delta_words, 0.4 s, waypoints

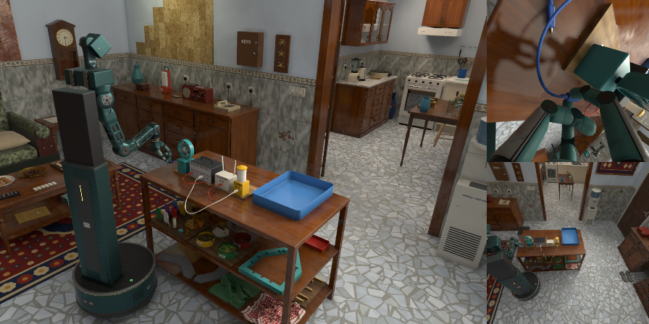R -499 948 2253, 56 81 -19, 70 -58 -42, 20, tips 0 30 106, 11 6 149, -11 7 150. Base. Camera 1040, 1 39 92, 100 -3 0

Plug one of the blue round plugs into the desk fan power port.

R right 12 down 2 near 38 tipnear 11 ccw 31 tipright 9 open 2t500500500i477486482m524486482 B500500500
